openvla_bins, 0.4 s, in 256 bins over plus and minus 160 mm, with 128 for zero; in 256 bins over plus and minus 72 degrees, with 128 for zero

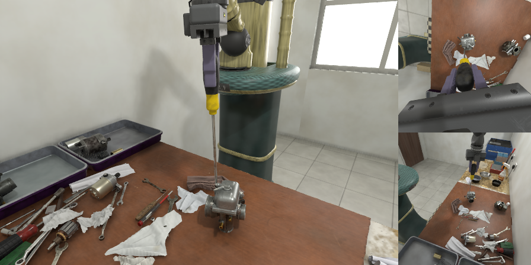R 25 -104 451, 5 92 40, -21 40 -89, 33. Camera 437, -3 -91 -41

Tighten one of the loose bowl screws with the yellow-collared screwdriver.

129 128 129 131 181 151 55
